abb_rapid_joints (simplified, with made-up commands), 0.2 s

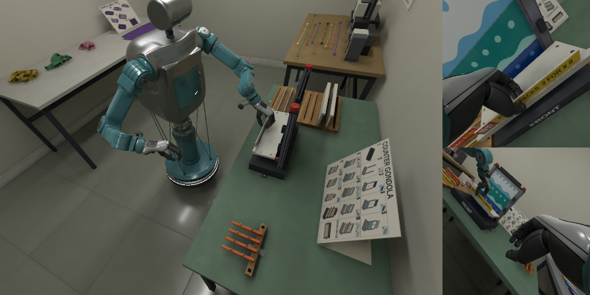R joints -20 36 45 123 93 -61 -43, 393 -397 930, 43 25 -87, 75 43 50, 17, tips 15 31 125, 24 63 125, 6 63 125. L joints 68 13 -66 86 20 -89 70, 603 55 873, 5 0 -100, -98 -19 -5, 18, tips 15 -31 124, 24 -63 126, 6 -63 125. Torso joints 267. Base. Camera 903 -726 1600, -41 53 -74, 82 56 -5
T_ROB_R: MoveAbsJ [-19.7,36.1,44.8,122.5,93.2,-60.6,-42.7], v10, fine, tool0;
T_ROB_R: g_MoveTo 17.2;
T_ROB_R: Set_thumb [15.3,30.8,124.7];
T_ROB_R: Set_index [23.9,62.9,125.3];
T_ROB_R: Set_middle [6.3,63.3,125.5];
T_ROB_L: MoveAbsJ [67.7,13.0,-65.6,85.9,19.5,-88.9,70.3], v10, fine, tool0;
T_ROB_L: g_MoveTo 17.8;
T_ROB_L: Set_thumb [14.6,-30.6,124.5];
T_ROB_L: Set_index [23.7,-63.5,125.6];
T_ROB_L: Set_middle [6.3,-63.4,125.3];
Set_torso [267.4];
Set_base [0.0,0.0,0.0];

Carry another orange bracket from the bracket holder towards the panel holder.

T_ROB_R: MoveAbsJ [-19.1,37.1,44.7,120.8,94.5,-61.6,-45.6], v40, fine, tool0;
T_ROB_R: g_MoveTo 17.7;
T_ROB_R: Set_thumb [15.4,30.5,124.8];
T_ROB_R: Set_index [24.0,63.1,125.3];
T_ROB_R: Set_middle [6.2,63.6,125.1];
T_ROB_L: MoveAbsJ [68.8,12.9,-64.7,86.8,20.4,-90.6,69.6], v30, fine, tool0;
T_ROB_L: g_MoveTo 18.1;
T_ROB_L: Set_thumb [14.7,-30.6,124.5];
T_ROB_L: Set_index [23.7,-63.4,125.7];
T_ROB_L: Set_middle [6.3,-63.0,125.3];
Set_base [0.2,0.0,0.0];
